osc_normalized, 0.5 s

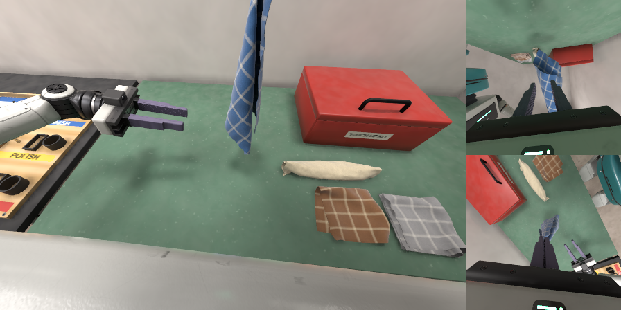R 461 -16 1247, 17 0 -99, -73 68 -13, 2. L 440 169 987, 7 -98 -18, 100 7 0, 39. Base. Head 6 54. Camera 142 7 1268, 58 6 -81, 10 -99 0

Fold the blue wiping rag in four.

[0.000, -0.001, 0.001, -0.013, -0.006, 0.028, 1.00, 0.000, 0.000, 0.000, 0.000, 0.000, 0.000, 0.38, 0.000, 0.000, 0.000, 0.000, 0.000]
